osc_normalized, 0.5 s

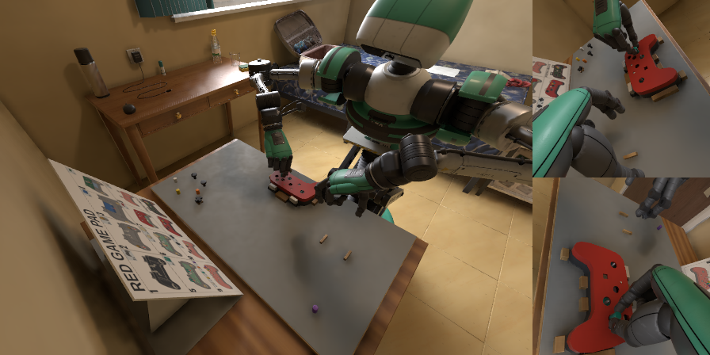R 455 -151 66, 0 0 -100, 51 86 0, 0, tips 15 37 125, 16 58 125, 6 45 63, -11 43 55, -22 42 51. L 503 73 117, 0 0 -100, -16 99 0, 78, tips 15 0 124, 24 -93 125, 6 -94 125, -10 -40 66, -21 -39 60. Base. Camera 913 213 564, -54 -52 -67, -68 73 -2

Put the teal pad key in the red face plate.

[0.001, 0.000, 0.019, 0.000, 0.000, 0.000, 1.00, 0.000, 0.000, 0.000, 0.000, 0.000, 0.000, 0.000, 0.000, 0.000, 0.000, 0.000, 0.000, 0.000, 0.000, 0.000, 0.000, 0.000, 0.000, 0.000, 0.000, 0.000, -0.63, 0.000, 0.000, 0.000, 0.000, 0.000, 0.000, 0.000, 0.000, 0.000, 0.000, 0.000, 0.000, 0.000, 0.000, 0.000, 0.000, 0.000, 0.000]
